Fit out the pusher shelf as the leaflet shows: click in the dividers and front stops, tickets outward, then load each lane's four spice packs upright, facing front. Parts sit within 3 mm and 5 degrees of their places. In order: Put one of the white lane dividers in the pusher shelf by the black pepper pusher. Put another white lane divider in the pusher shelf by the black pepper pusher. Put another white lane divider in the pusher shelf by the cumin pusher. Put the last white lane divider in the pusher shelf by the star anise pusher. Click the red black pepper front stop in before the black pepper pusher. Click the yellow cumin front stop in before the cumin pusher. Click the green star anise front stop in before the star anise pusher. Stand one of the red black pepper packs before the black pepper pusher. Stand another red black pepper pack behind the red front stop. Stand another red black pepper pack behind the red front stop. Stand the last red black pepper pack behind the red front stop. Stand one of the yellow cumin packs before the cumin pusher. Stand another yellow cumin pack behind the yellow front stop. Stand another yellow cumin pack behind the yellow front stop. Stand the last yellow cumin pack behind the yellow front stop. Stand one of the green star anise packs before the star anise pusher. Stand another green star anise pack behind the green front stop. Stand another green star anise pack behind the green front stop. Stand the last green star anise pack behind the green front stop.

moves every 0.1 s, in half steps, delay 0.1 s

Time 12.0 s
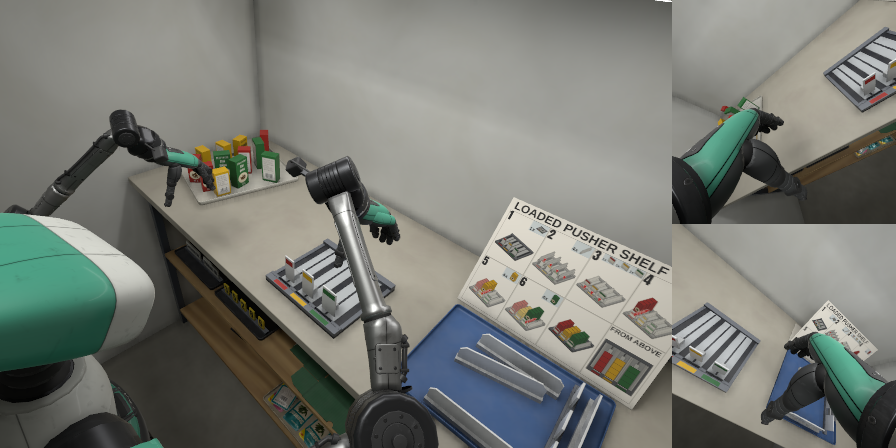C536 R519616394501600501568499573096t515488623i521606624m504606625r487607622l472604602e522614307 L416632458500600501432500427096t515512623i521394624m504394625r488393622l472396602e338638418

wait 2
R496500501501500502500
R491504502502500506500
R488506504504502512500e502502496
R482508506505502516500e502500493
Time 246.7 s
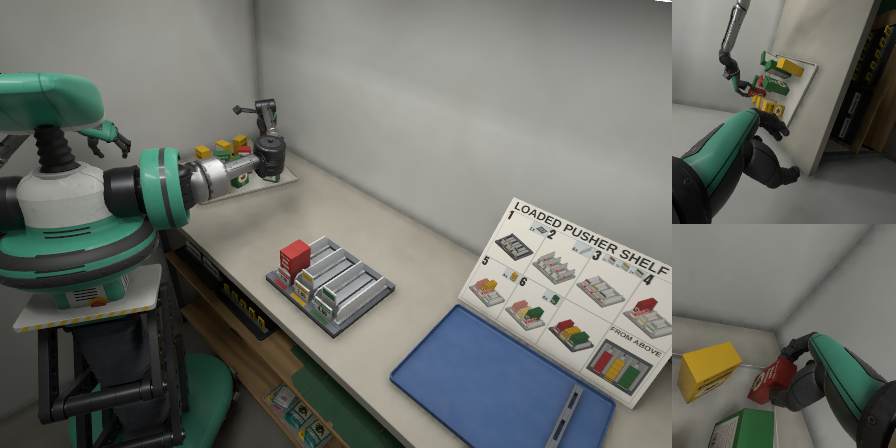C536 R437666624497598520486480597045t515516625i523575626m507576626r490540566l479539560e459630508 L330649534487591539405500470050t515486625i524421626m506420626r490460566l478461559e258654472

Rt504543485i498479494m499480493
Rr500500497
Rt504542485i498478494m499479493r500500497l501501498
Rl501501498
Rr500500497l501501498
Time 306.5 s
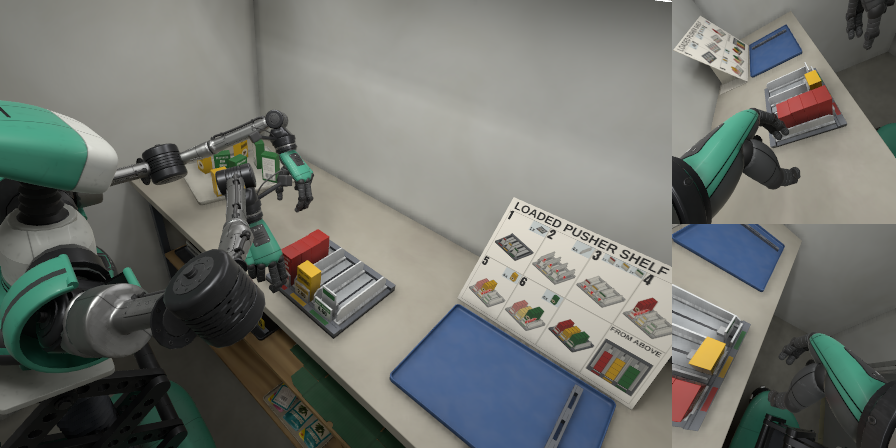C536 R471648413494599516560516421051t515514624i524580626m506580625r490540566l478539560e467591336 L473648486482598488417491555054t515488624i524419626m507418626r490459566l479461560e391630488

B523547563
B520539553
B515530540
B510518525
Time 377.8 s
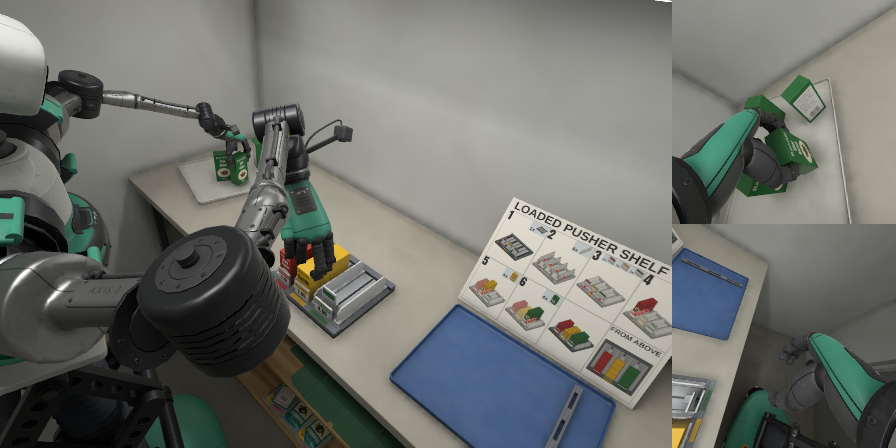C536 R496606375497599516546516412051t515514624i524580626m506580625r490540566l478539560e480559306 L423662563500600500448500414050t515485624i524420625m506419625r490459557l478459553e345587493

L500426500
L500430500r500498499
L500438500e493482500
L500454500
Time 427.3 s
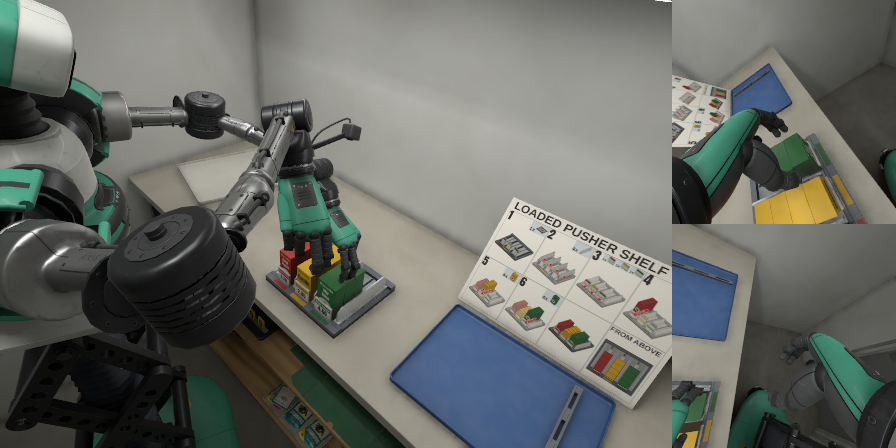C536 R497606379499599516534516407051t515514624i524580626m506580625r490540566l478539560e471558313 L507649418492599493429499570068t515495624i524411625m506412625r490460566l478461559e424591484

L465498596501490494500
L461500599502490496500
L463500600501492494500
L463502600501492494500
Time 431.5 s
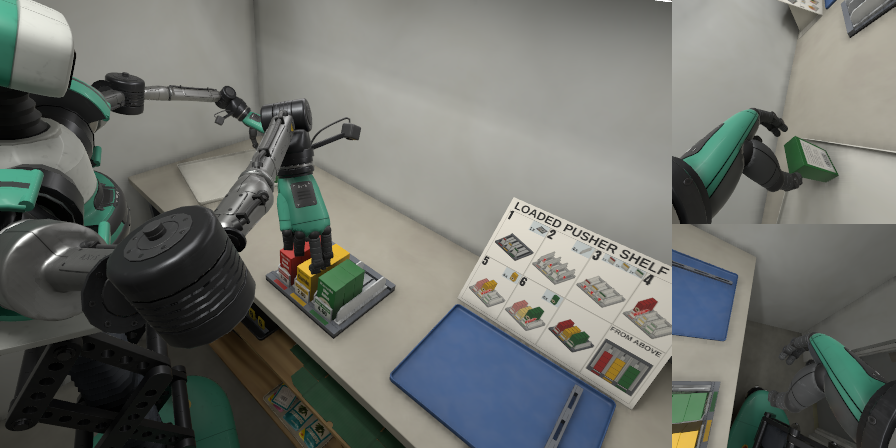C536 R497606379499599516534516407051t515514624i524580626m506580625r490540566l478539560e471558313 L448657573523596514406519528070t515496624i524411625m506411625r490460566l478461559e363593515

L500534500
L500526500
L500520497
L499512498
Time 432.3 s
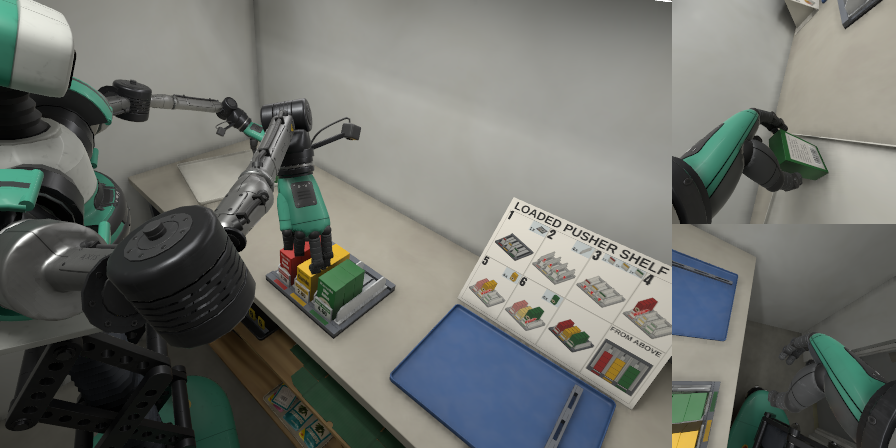C536 R497606379499599516534516407051t515514624i524580626m506580625r490540566l478539560e471558313 L449665573524596514406519528070t515496624i524411625m506411625r490460566l478461559e366597514

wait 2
Lt500495500i500503500m500503500
Lt500493500i500505500m500505500
Lm500505500
Lt500494500i500505500m500505500
Lt500495500i500505500m500505500
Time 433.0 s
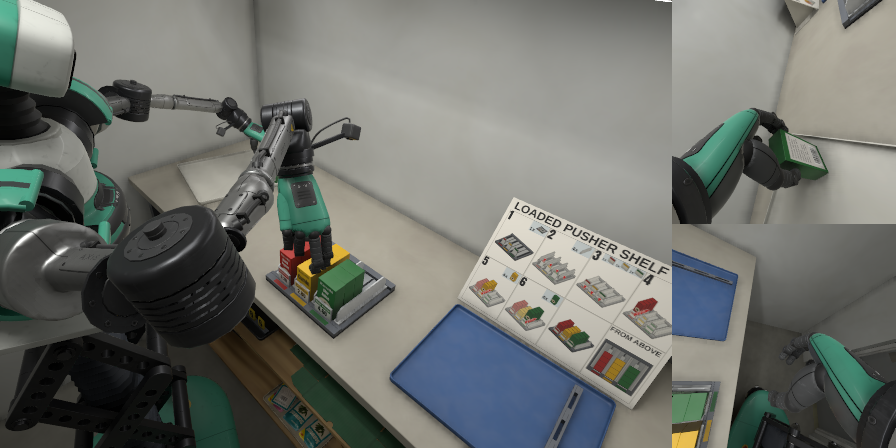C536 R497606379499599516534516407051t515514624i524580626m506580625r490540566l478539560e471558313 L449665573524596514406519528059t515489624i524415625m506415625r490460566l478461559e366598514

Li500505500m500501500
Lt500494500i500503500m500503500
Lt501477497i499510499m500510498r500500498l501499498
Lt503462490i498518497m500518495r500500497
Lt504458487i498521496m500521494l501499497
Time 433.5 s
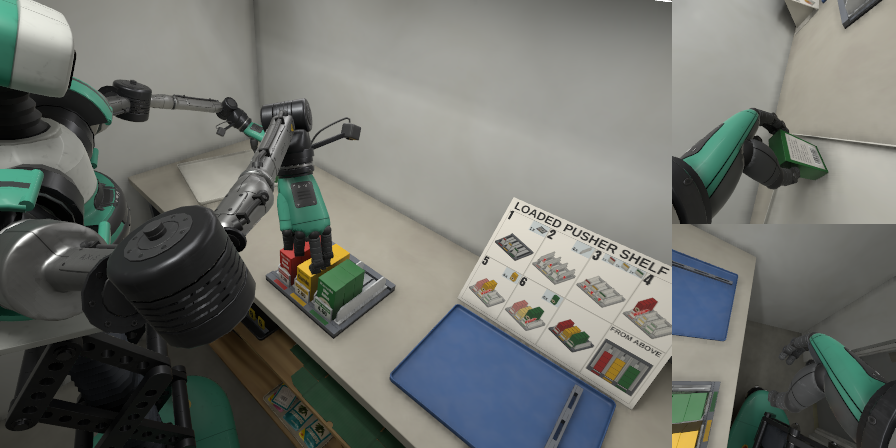C536 R497606379499599516534516407051t515514624i524580626m506580625r490540566l478539560e471558313 L449665573523596514406519528053t515486624i524418625m506418625r490460565l479461558e366598514

Lt504458487i498523496m499523494r500500497
Li498523496r500500497l500500498
Lt504458486l500500498
Lr500500497l500500498
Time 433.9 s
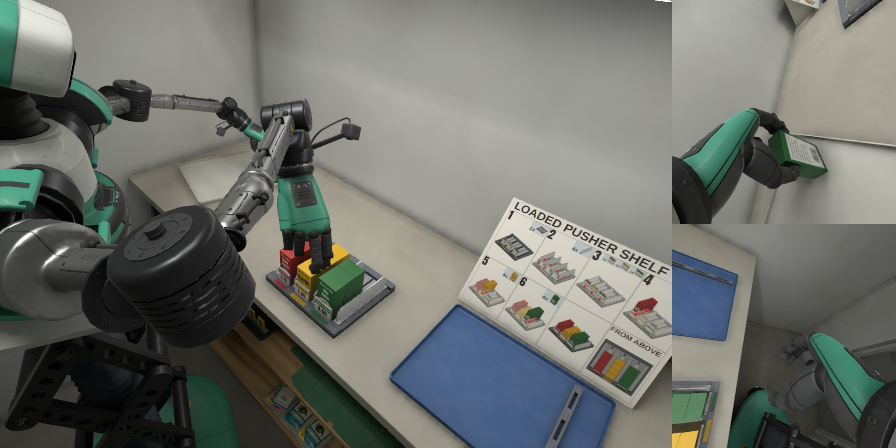C536 R497606379499599516534516407051t515514624i524580626m506580625r490540566l478539560e471558313 L449665573523596514406519528051t515485624i524420625m506419625r490460561l479460555e366597514

L500498500
L500492500m500521494r500499497l500499498
L500478500
L500452500
L500428500r499499498l500499498
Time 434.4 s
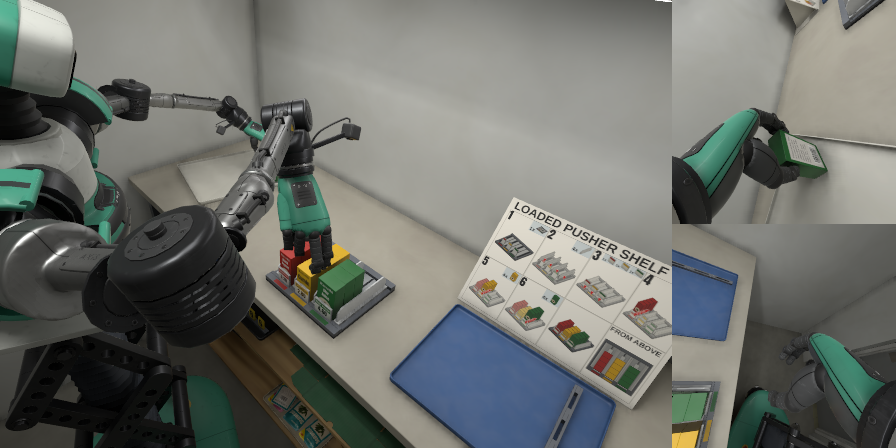C536 R497606379499599516534516407051t515514624i524580626m506580625r490540566l478539560e471558313 L449663573523596514406519528051t515485625i524420625m506419625r490459558l479459553e365597515

L500416500
L500418500
L500424500r500498499
L502432499
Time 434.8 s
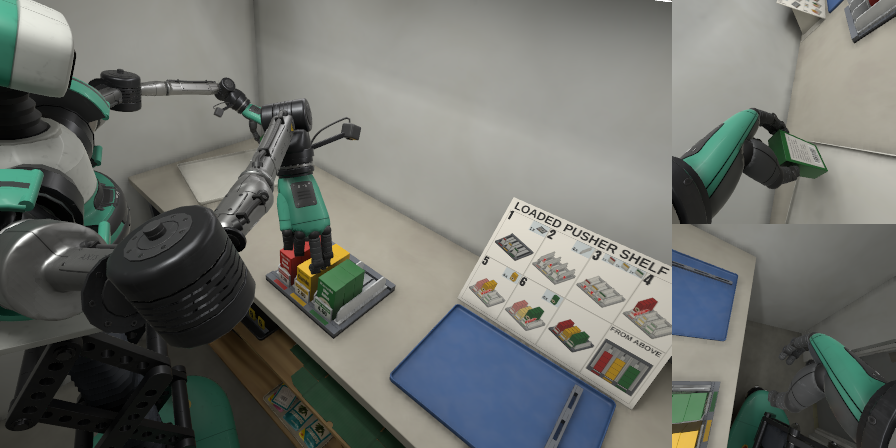C536 R497606379499599516534516407051t515514624i524580626m506580625r490540566l478539560e471558313 L449646573523596515406519528051t515485624i524420625m506419625r490459556l478458551e360591515

L500446500
L502460499
L500474500
L500486500
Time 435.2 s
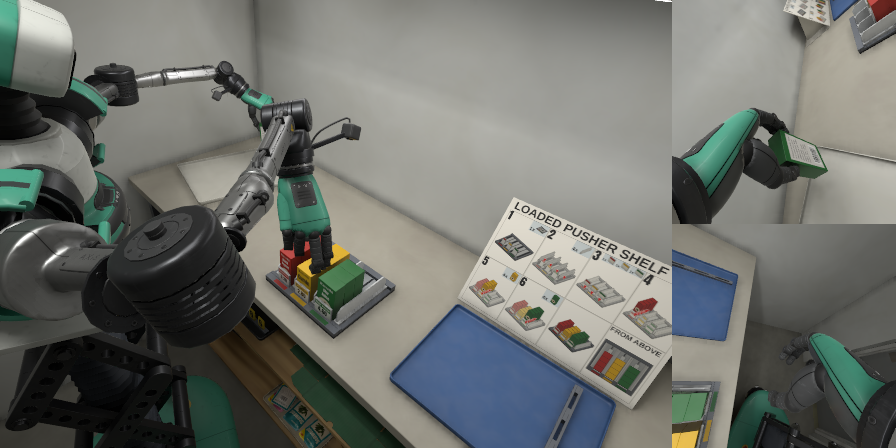C536 R497606379499599516534516407051t515514624i524580626m506580625r490540566l478539560e471558313 L449635573523596514406519528051t515485624i524420625m506419625r490457556l478458551e359588516

L500492500
hold
hold
hold
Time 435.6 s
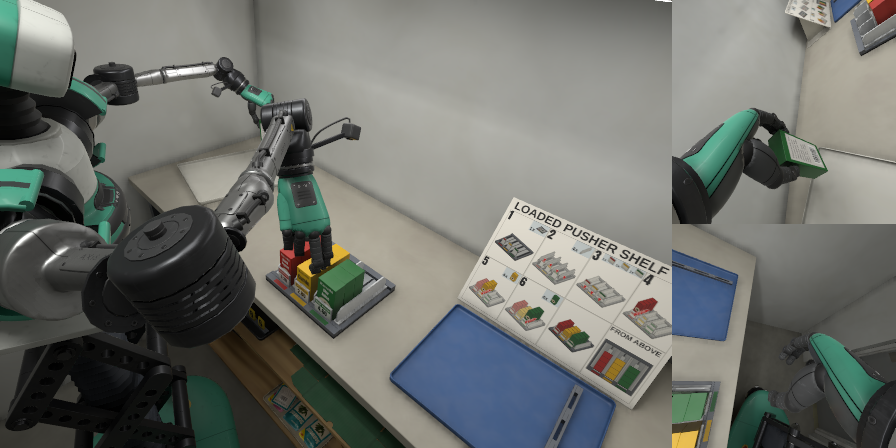C536 R497606379499599516534516407051t515514624i524580626m506580625r490540566l478539560e471558313 L449633573523596514406519528051t515485625i524420625m506419625r490457556l478458551e359587516

hold
B500499501
B500494504
B500486507
B501478511
B501471515
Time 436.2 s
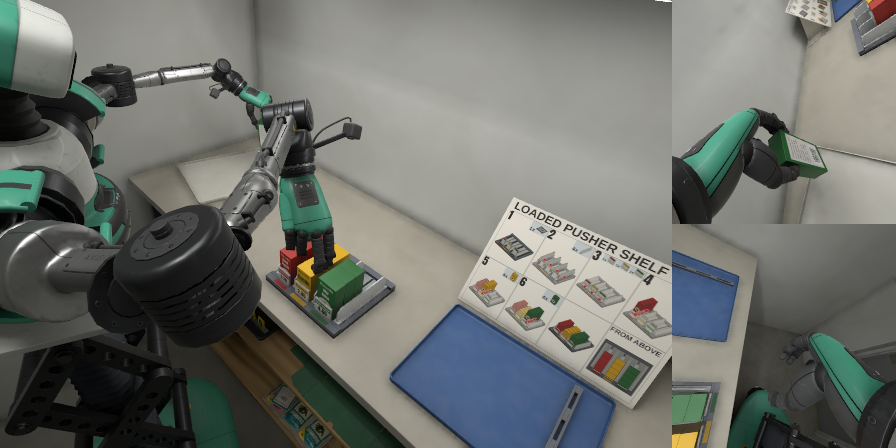C536 R498606378499599516535515408051t515514624i524580626m506580625r490540566l478539560e473558311 L447633571523596514406519527051t515485625i524420625m506419625r490457556l478458551e359587513

B501464519
B501458522
B501453525
B502448528
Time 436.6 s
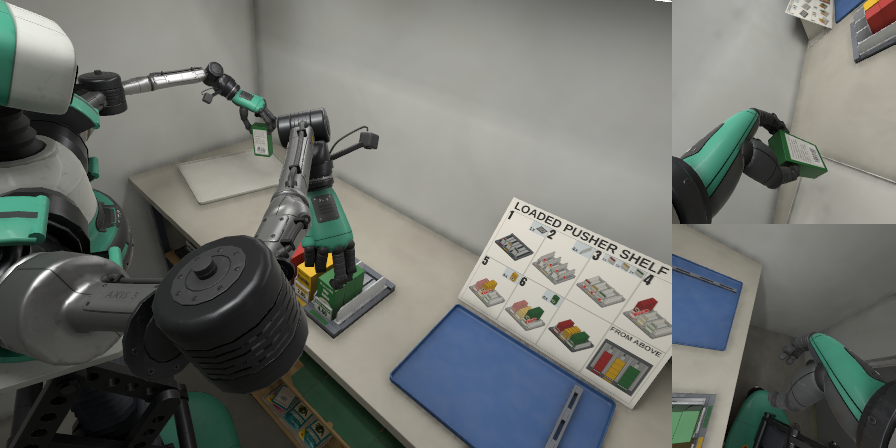C536 R506606369498599516541516410051t515514624i524580626m506580625r490540566l478539560e484558303 L444633559522596516404519521051t515485625i524420625m506419625r490457556l478458551e358587498

B502444530
B502441532
B502438533
B502437533
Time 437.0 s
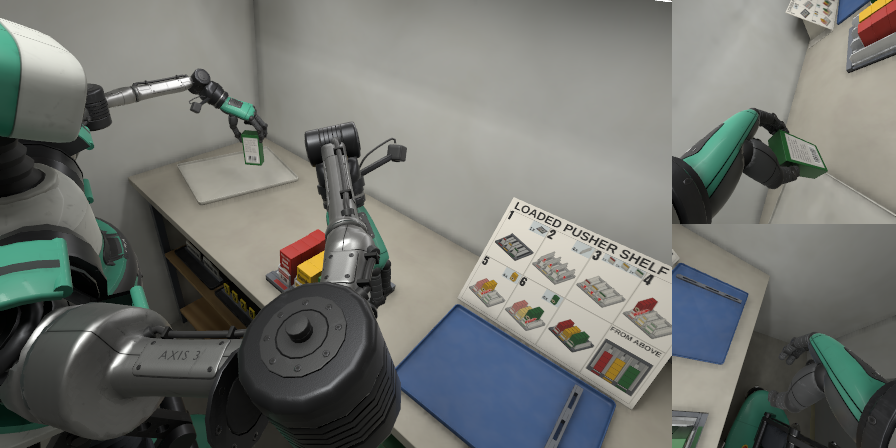C536 R518606359496599516549516414051t515514624i524580626m506580625r490540566l478539560e502558291 L438633542521596518403519512051t515485625i524420625m506419625r490457556l478458551e359587474

B502437533
B503438533
B503439532
B502442530
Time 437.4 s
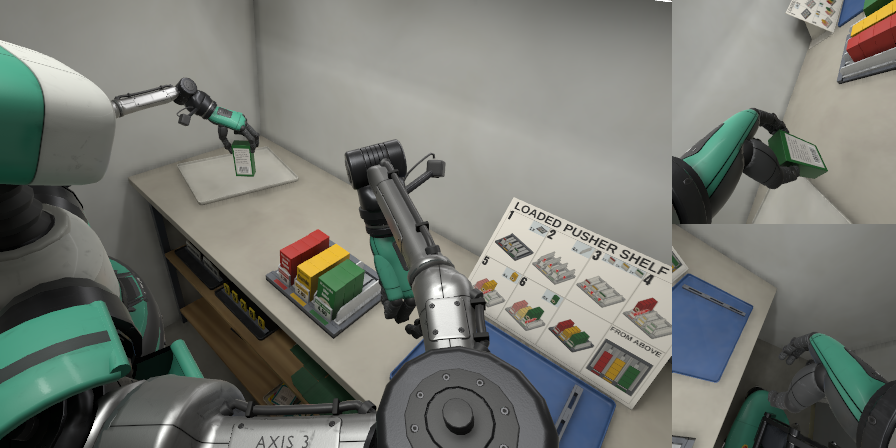C536 R533606348495599516557516420051t515514624i524580626m506580625r490540566l478539560e523558279 L435632522519596520402519502051t515485625i524420625m506419625r490457556l478458551e363587447

B501446529
B501450527
B501455524
B501461521
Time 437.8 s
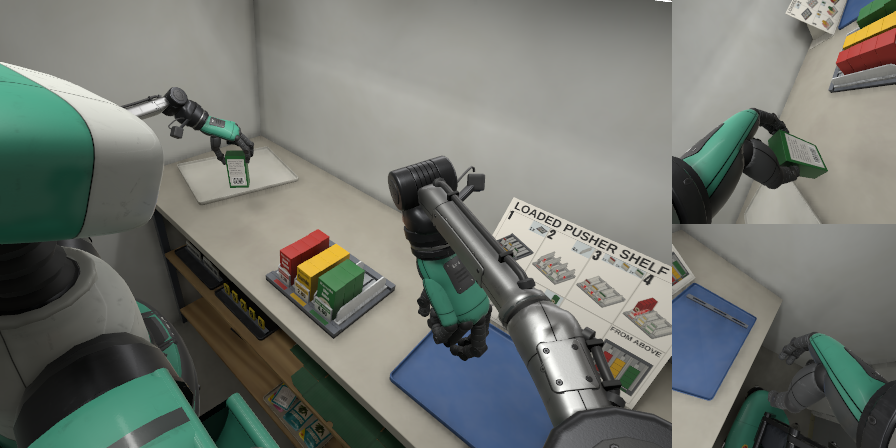C536 R546606340493599515564516425051t515514624i524580626m506580625r490540566l478539560e543558270 L434632505517596522402519494051t515485625i524420625m506419625r490457556l478458551e369587423

B501467517
B501474513
B500481510
B500489506
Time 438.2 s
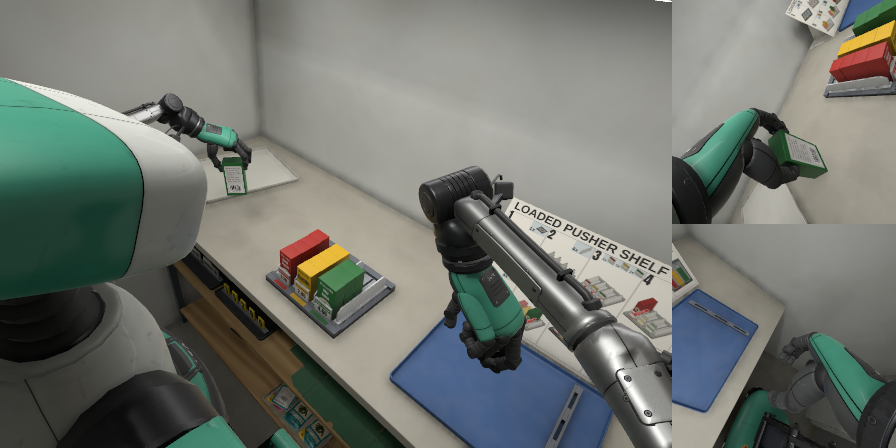C536 R554606336492599515567516428051t515514624i524580626m506580625r490540566l478539560e555558266 L435632496516596523402519489051t515485625i524420625m506419625r490457556l478458551e373587409

hold
hold
hold
hold
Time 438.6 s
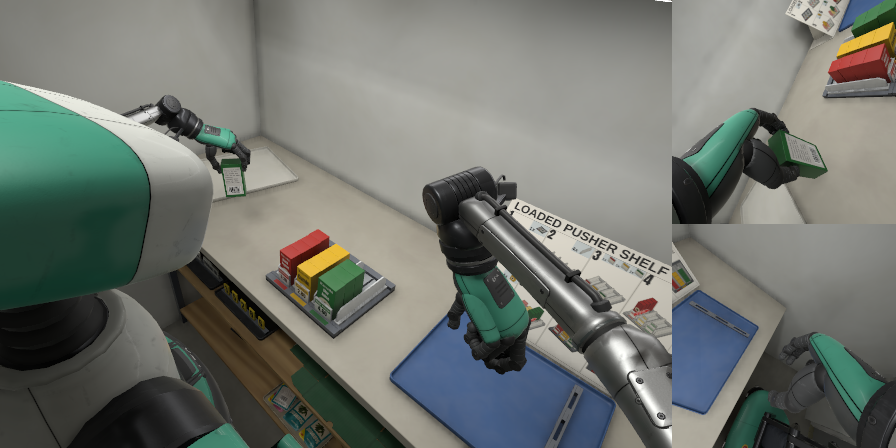C536 R555606336493599515568516428051t515514624i524580626m506580625r490540566l478539560e558558265 L434633495516596522402519489051t515485625i524420625m506419625r490457556l478458551e374587407

hold
hold
hold
hold
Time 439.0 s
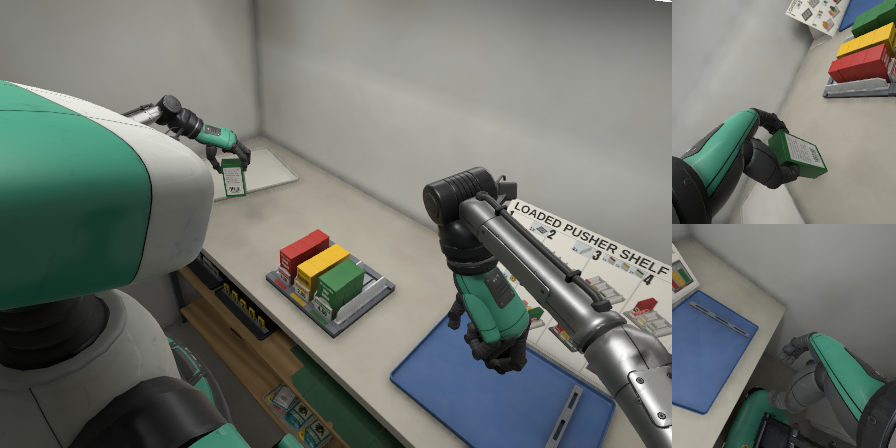C536 R555606336493599515568516428051t515514624i524580626m506580625r490540566l478539560e558558265 L434632495516596522402519489051t515485625i524420625m506419625r490457556l478458551e374587407

L521500514500490500500
L547500530500480500500
L572498539500472500500
L584496542501466502500
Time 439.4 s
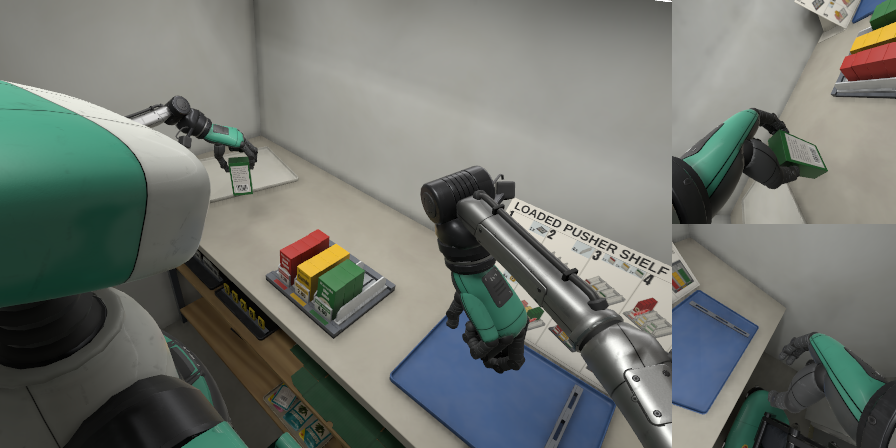C536 R555606336493599515568516428051t515514624i524580626m506580625r490540566l478539560e558558265 L440633499514596523404519479051t515485625i524420625m506419625r490457556l478458551e378588408

L587498540501462502500
L585498534501462502500
L582498526501462502500
L580498520501462502500e565482514
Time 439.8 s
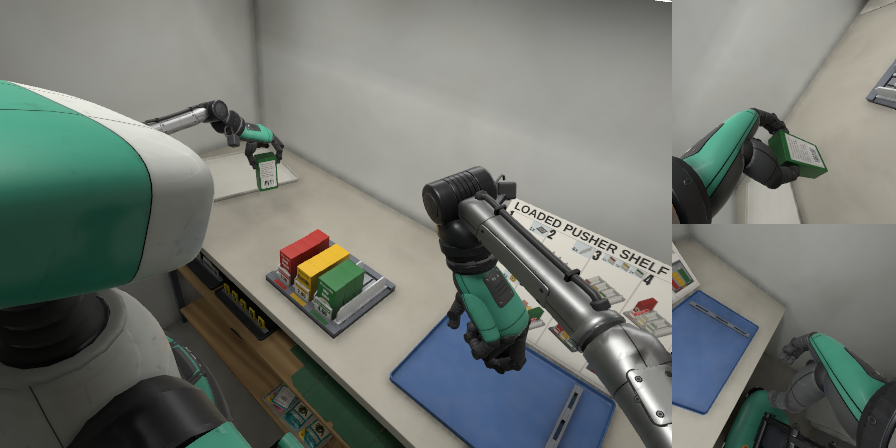C536 R555606336493599515568516428051t515514624i524580626m506580625r490540566l478539560e558558265 L458633507506597525413517454051t515485625i524420625m506419625r490457556l478458551e391588413

L578496511501462502500
L575496504501462502500
L572498493503462500500
L569498486503462500500
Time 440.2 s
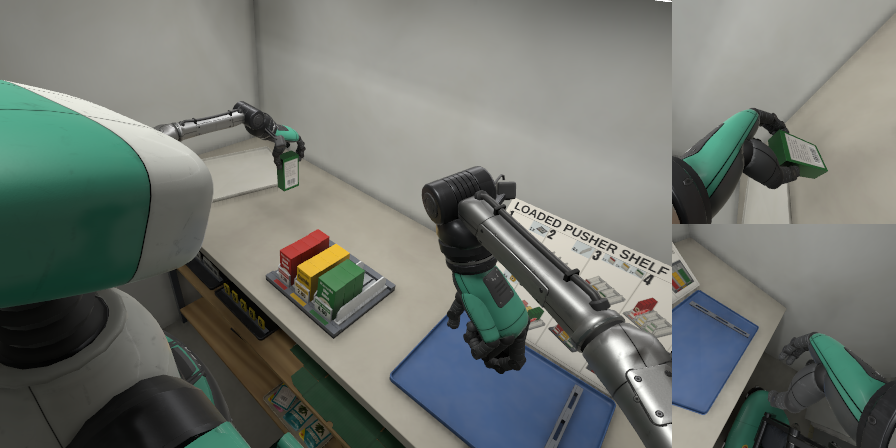C536 R555606336493599515568516428051t515514624i524580626m506580625r490540566l478539560e558558265 L474633510498597525429516431051t515485625i524420625m506419625r490457556l478458551e405585415

L562496476501462502500
L559496469500462500500
L554498459500462500500
L551498452500462503500
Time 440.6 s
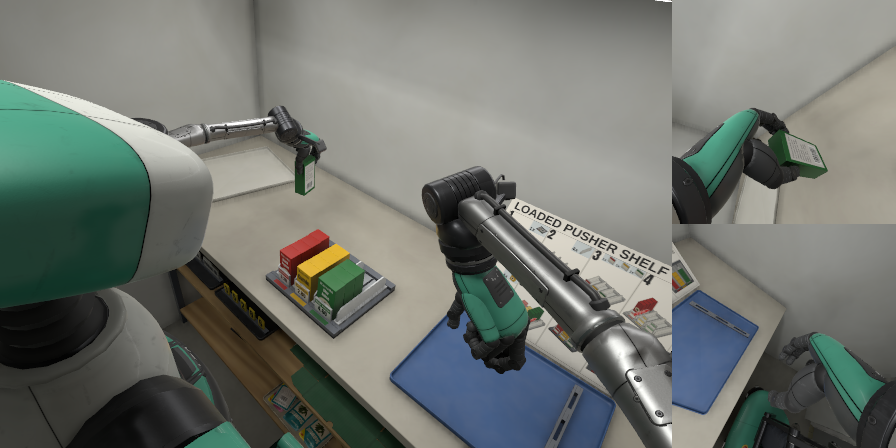C536 R555606336493599515568516428051t515514624i524580626m506580625r490540566l478539560e558558265 L487632504491597524452516414051t515485625i524420625m506419625r490457556l478458551e416582415

L545496444500462503500
L541498434500462500500e544484492
L535498426498462501500
L529498418498462501500t503457485i499521496m499521495
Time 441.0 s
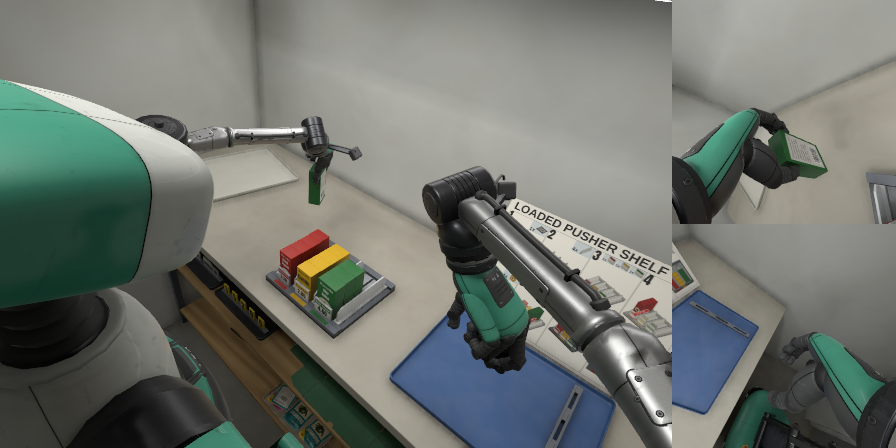C536 R555606336493599515568516428051t515514624i524580626m506580625r490540566l478539560e558558265 L497632491484597520478517404051t515485625i524420625m506419625r490457556l478458551e425580413

L523500410498462501500
L519498406498462501500
L515498399497462502500
L511498394496462501500e533492488
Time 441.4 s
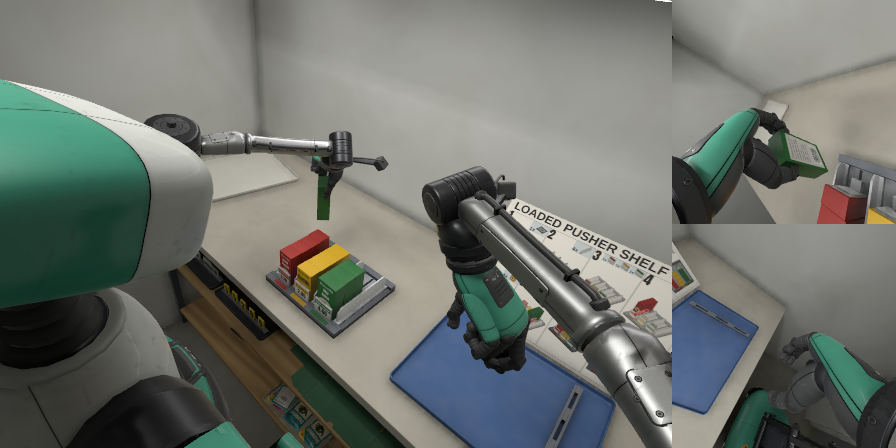C536 R555606336493599515568516428051t515514624i524580626m506580625r490540566l478539560e558558265 L502631472480597515506516402051t515485624i524420625m506419625r490457556l478458551e432578411

L506498391496464501500e529490488
L500498390497464502500
L496500391497466502500
L494500392496466501500e525484486
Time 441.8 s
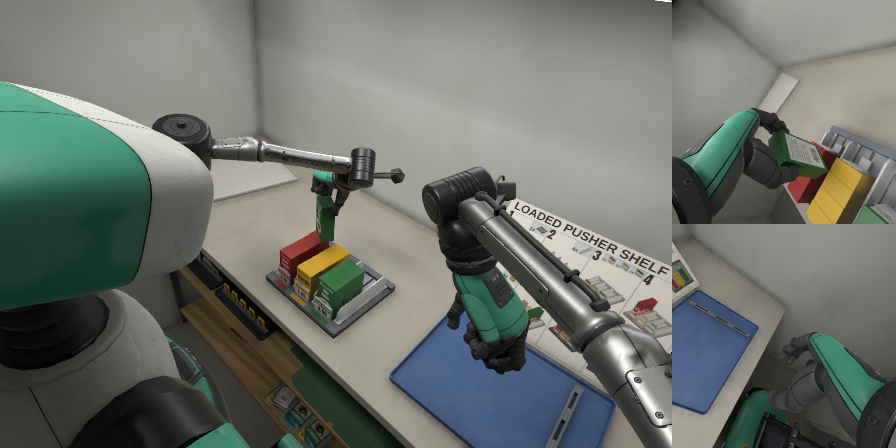C536 R555606336493599515568516428051t515514624i524580626m506580625r490540566l478539560e558559265 L503631449477597508532516407051t515485624i524420625m506419625r490457556l478458551e437577409

L490500390496466501500e525466484
L487498390497468502500e527464482
Re500500500 L485500394495470504500e527464480
L485500399494470502500e525456476
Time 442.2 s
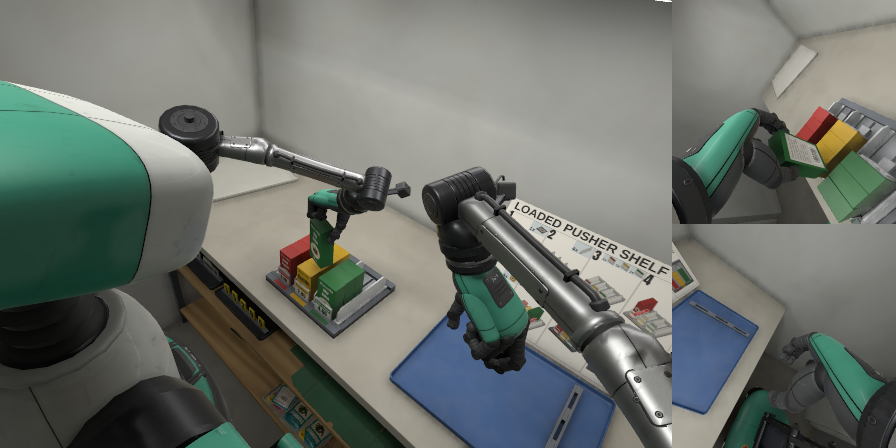C536 R555606336493599515568516428051t515514624i524580626m506580625r490540566l478539560e558559265 L501631425477597503553515417051t514485624i524420625m506419625r490457556l478458551e442572406

L484512412496474501500e526470478
L487524430496480501500e523480480
L490544450496486501500e526490481
L494554469496490501500e524502485
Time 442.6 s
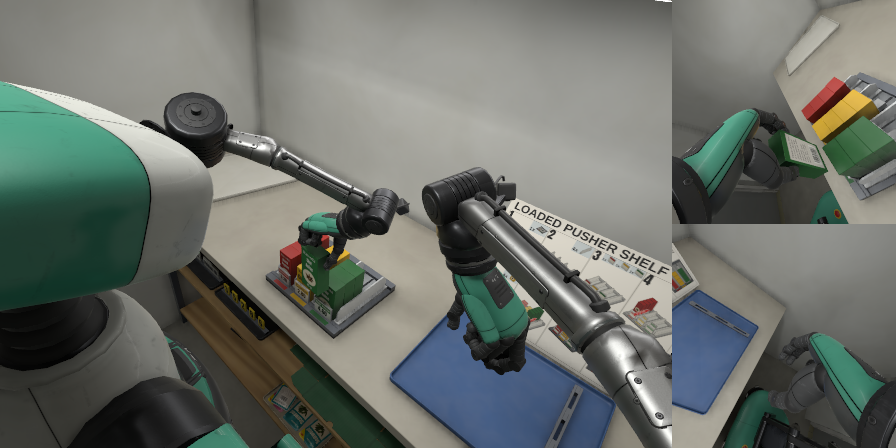C536 R555606336493599515568516428051t515514624i524580626m506580625r490540566l478539560e558559265 L498635408477597498566514427051t514485624i524420625m506419625r490457556l478458551e447566402

L496556481497494502500
L496546488498496501500
L497530492
L498516497
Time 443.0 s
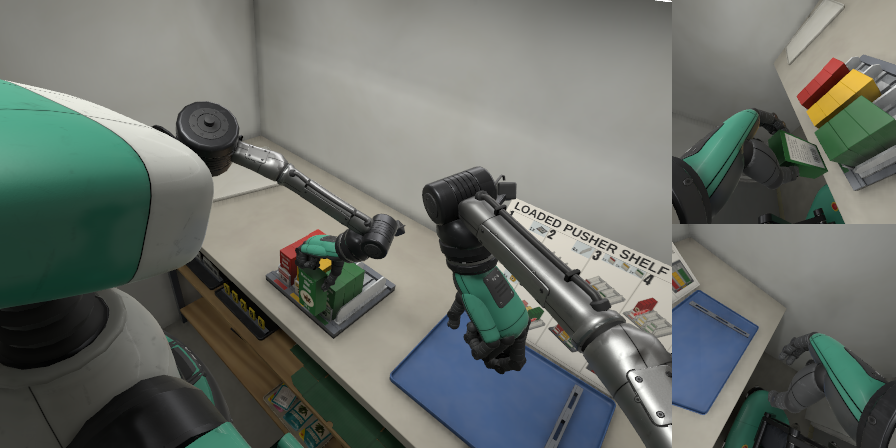C536 R555606336493599515568516428051t515514624i524580626m506580625r490540566l478539560e558558265 L498646404476597496569514429051t514485624i524420625m506419625r490457556l478458551e451568399

L499506498499500498500
L500504497
hold
Lt505458485i498522496
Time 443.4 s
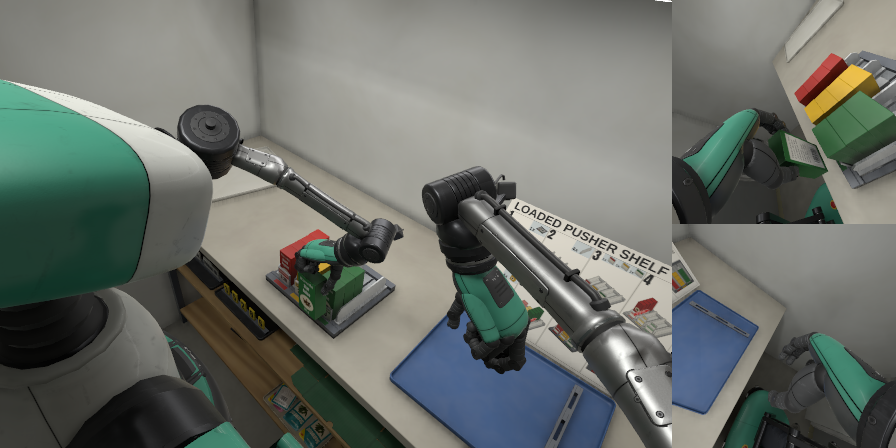C536 R555606336493599515568516428051t515514624i524580626m506580625r490540566l478539560e558558265 L498648404477597495570513429051t514485624i524420625m506419625r490457556l478458551e451570400

hold
hold
L513500518502498503500
L527502532505496504500
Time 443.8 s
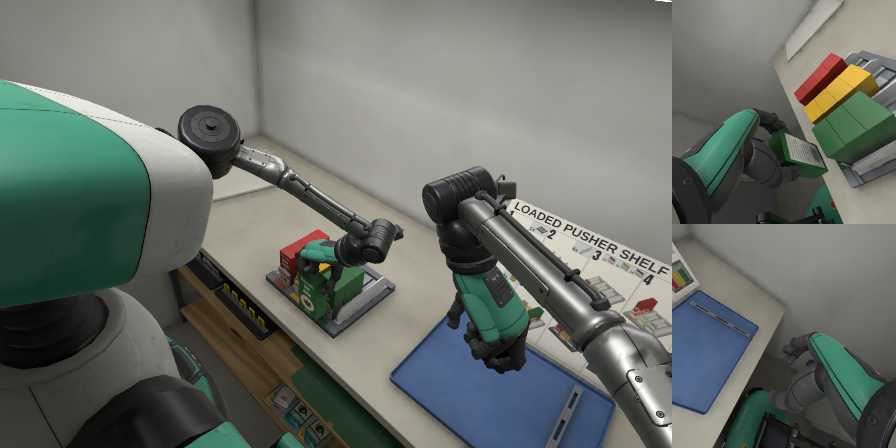C536 R555606336493599515568516428051t515514624i524580626m506580625r490540566l478539560e558558265 L498648404477597495570514429051t515485624i524420625m506419625r490457556l478458551e451570400

L532504533507496500500
L530506530506498495500
L529506528507500492500
L530504530510502490500
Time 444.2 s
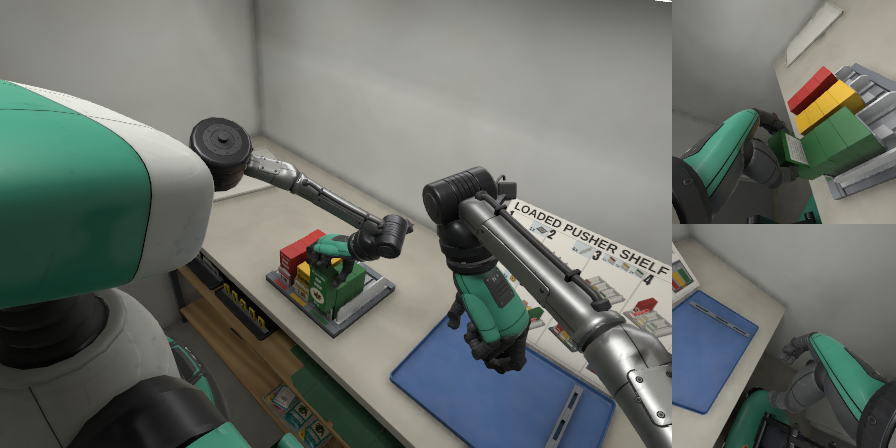C536 R555606336493599515568516428051t515514624i524580626m506580625r490540566l478539560e558558265 L504649411477597499571516432051t514485624i524420625m506419625r490457556l478458551e456573397

L529504528510502490500
L525506526507500492500e512504489
L518514517506500495500
L508522507505500496500
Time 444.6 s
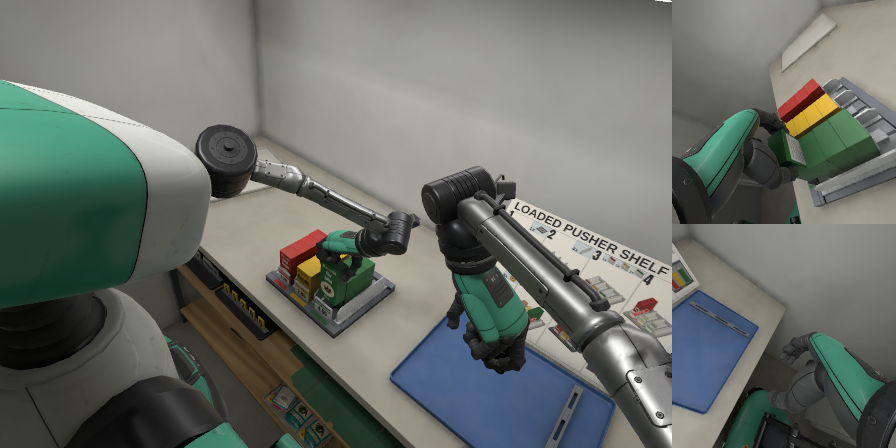C536 R555606336493599515568516428051t515514624i524580626m506580625r490540566l478539560e558558265 L510650417482598504572516433051t513485624i524420625m506419625r490457556l478458551e459575394

L501530502t508458486i498522496
L497534500
L497536500
L497534500500500500500
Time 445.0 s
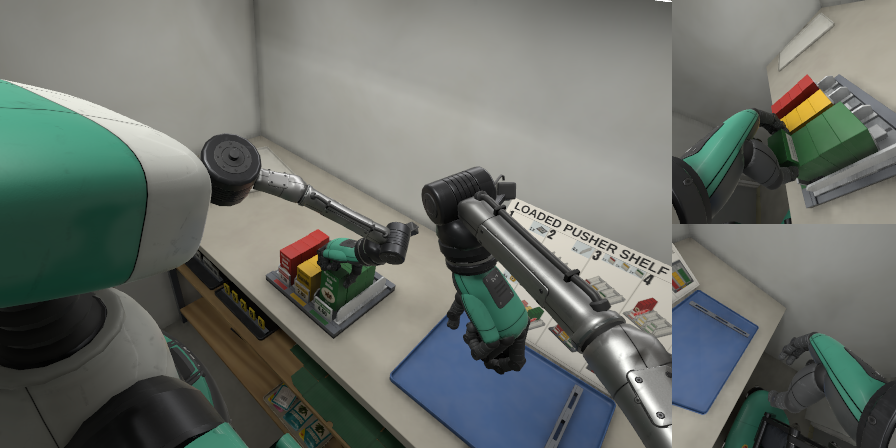C536 R555606336493599515568516428051t515514624i524580626m506580625r490540566l478539560e558558265 L510656417483598506572516433051t514485624i524420625m506419625r490457556l478458551e460578393

L499528498498500501500
L499522498497500502500
L499518498497500502500
L496514498495500504500
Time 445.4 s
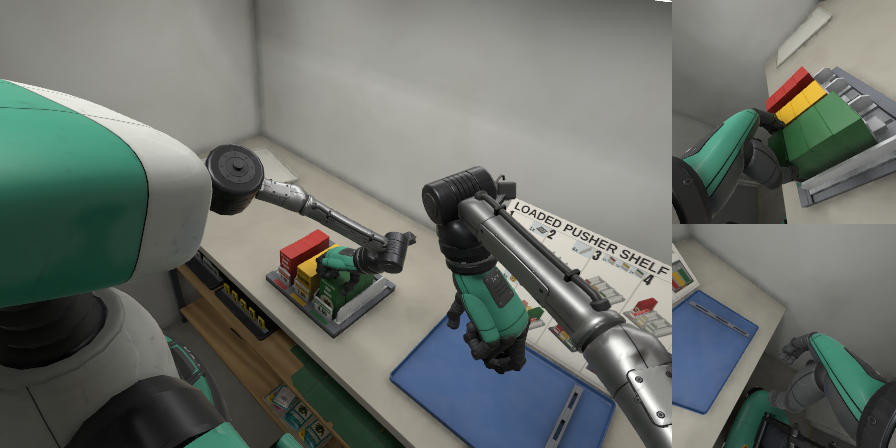C536 R555606336493599515568516428051t515514624i524580626m506580625r490540566l478539560e558558265 L510662417481598504572516432051t514485624i524420625m506419625r490457556l478458551e461583393

L495508496496500505500
L495508494496500505500
hold
hold
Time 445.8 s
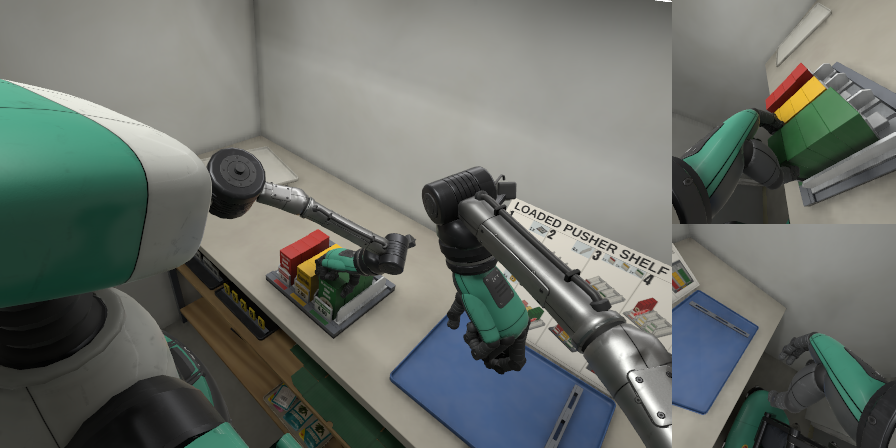C536 R555606336493599515568516428051t515514624i524580626m506580625r490540566l478539560e558558265 L509663416479598501571516432051t515485624i524419625m506419625r490457556l478458551e461584392

L499508498498500501500
hold
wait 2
L498504497t503477496i499512499m500511498
L498500497t500499500i500501500m500501500
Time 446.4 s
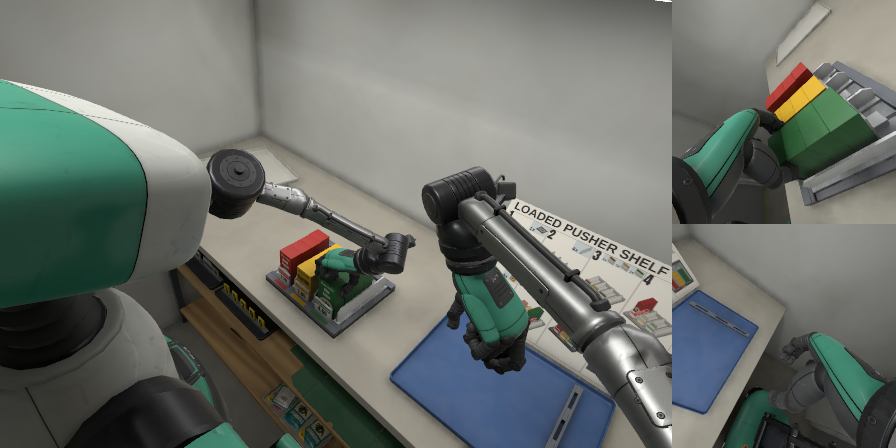C536 R555606336493599515568516428051t515514624i524580626m506580625r490540566l478539560e558558265 L509663416479598500571516432051t515485624i524419625m506419625r490457556l478458551e461584392

Lt500501500i500499500m500499500
L500500500t500501500i500498500m500499500
L500492500t501501500i500498500m500498500
L502482499t501501500i500498500m500498500
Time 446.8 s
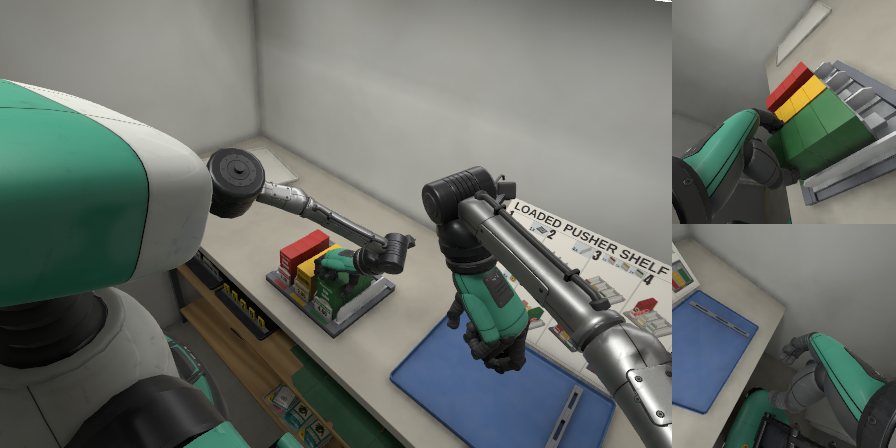C536 R555606336493599515568516428051t515514624i524580626m506580625r490540566l478539560e558558265 L509663416478598500571516431057t515489624i524417626m506417626r490457556l478458551e461584392

L502468499t501507500i500495500m500494500r500502504l500501503e501478502
L499460498t500505500e500470503
L499452498t500502500i500497500m500497500r500502507l501502506
L498444501i500501500m500501500l500501504
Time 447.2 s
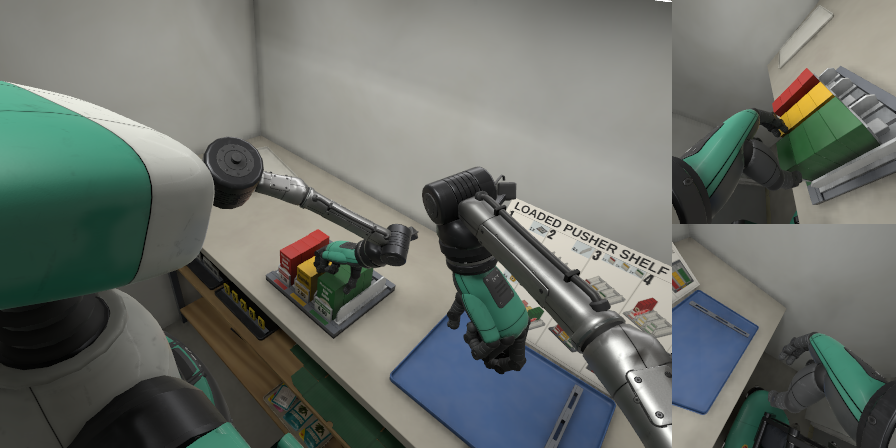C536 R555606336493599515568516428051t515514624i524580626m506580625r490540566l478539560e558559265 L509656416478598501571516431067t515494624i524412626m506411626r490459559l478459553e461580393

L494436499t500498500i500503500m500504500r500500504l500500503
L485428496m500504500r500500502l500500502
L466424491i500502500r500500502e463442520
L447426482t499499500r500500502e450432523
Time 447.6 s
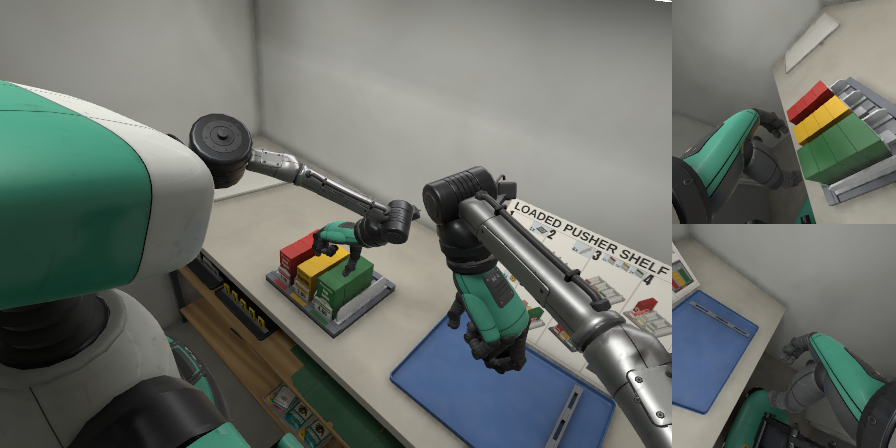C536 R555606336493599515568516428051t515514624i524580626m506580625r490540566l478539560e558558265 L506641415479598501571516431062t516492624i524415626m506414626r490459564l478460558e457571396

L428438477l501500501e440426520
L417456472500498503500e434436519
L416472471e438452517
L422484476r500501501l500501501e448454507
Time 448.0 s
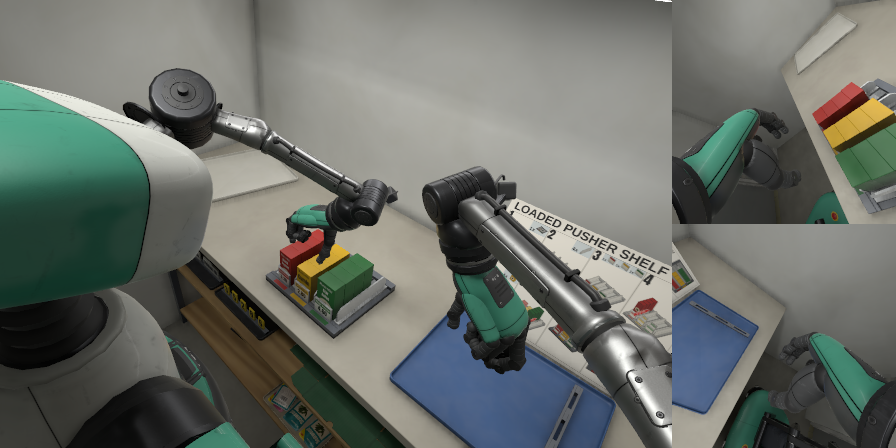C536 R555606336492599515568516428051t515514624i524580626m506580625r490540566l478539560e558558265 L491629410479598501571516432061t515491624i524415626m506415626r490459566l479460559e444556400

L438494481e457462502
L454496485
L470498490
L484500495
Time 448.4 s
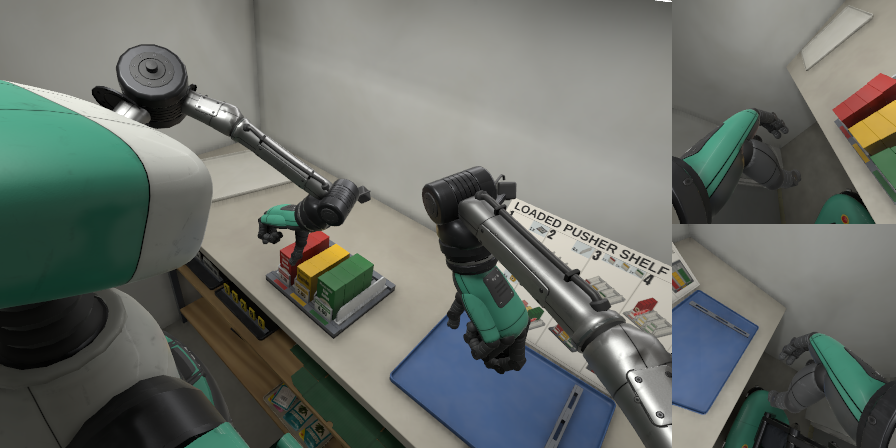C536 R555606336493599515568516428051t515514624i524580626m506580625r490540566l478539560e558558265 L479628405478598501571516432061t515491624i524415626m506415626r490460567l479461560e434549401

L492502499
L496500498
hold
hold
hold
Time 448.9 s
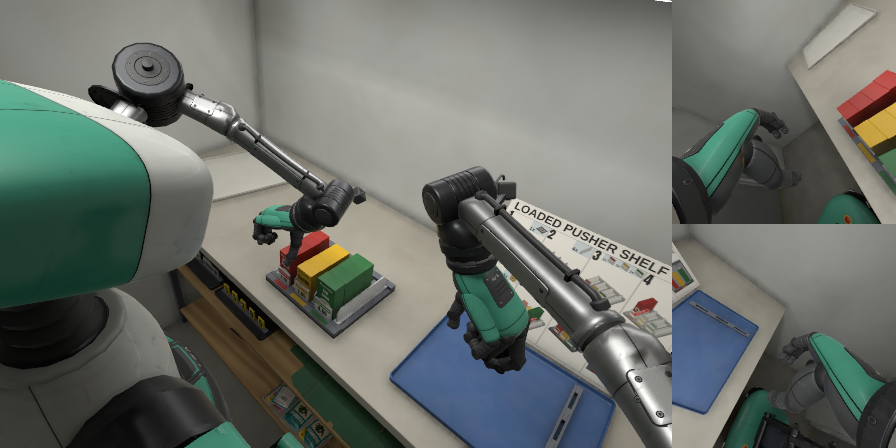C536 R555606336493599515568516428051t515514624i524580626m506580625r490540566l478539560e558558265 L477628405478597500571517432061t515491624i524415626m506415626r490460567l479461560e433548402

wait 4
L518508511500506497500t500495500i500505500m500505500
L541518524499512496500
L559526536500516493500t500495500i500505500m500505500
L570530543498520491500t500496500i500505500m500505500
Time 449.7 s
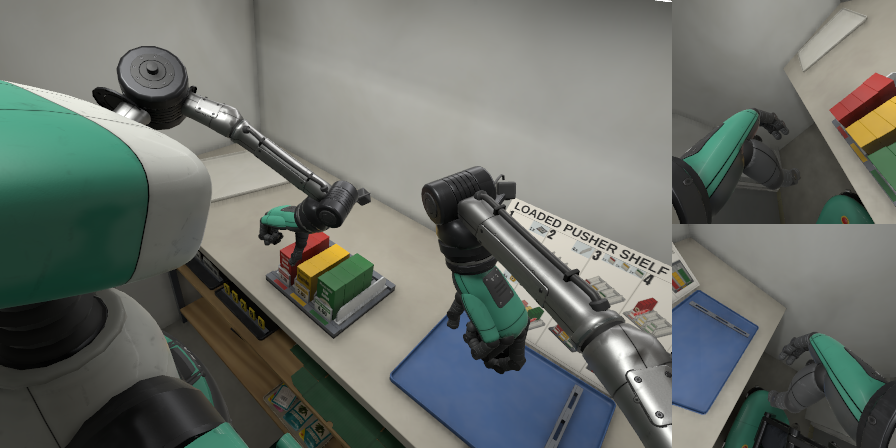C536 R555606336493599515568516428051t515514624i524580626m506580625r490540566l478539560e558558265 L481630407479598501569516429054t515488624i524419626m506418626r490460567l479461560e435550402

L574532545499524488500t500496500i500505500m500506500e532520493
L575534544499524488500t500496500i500505500m500506500
L577532543499524488500t500496500i500506500m500506500
L577532543499526488500t500496500i500506500m500506500
